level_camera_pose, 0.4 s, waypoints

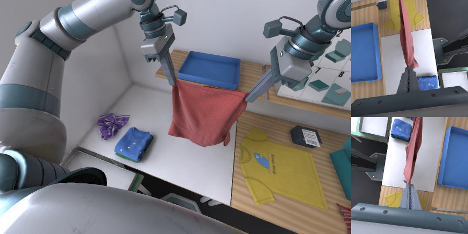R 253 301 317, -14 98 14, 32 -9 94, 3. L -11 302 406, 26 97 0, -31 8 -95, 3. Base. Head 18 52. Camera 1594, 0 79 61, 100 0 0
R563575329486598514532491594003 L497575352526597500469508405003 B500500500 E500500

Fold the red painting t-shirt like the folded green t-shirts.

R563575329487598514532491594000 L497575352526597500468508405000
